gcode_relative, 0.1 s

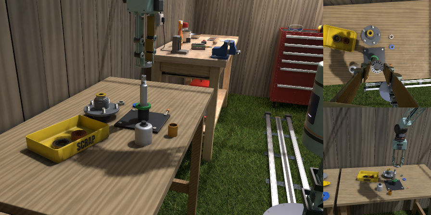R 771 239 242, 1 -1 -100, -22 -98 1, 49. Base. Camera 423 1234 460, 25 -90 -36, -96 -28 3

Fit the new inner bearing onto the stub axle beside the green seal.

G91 G1 X-0.5 Y2.6 Z-7.8 A0.0 B0.0 C0.0 S39.2
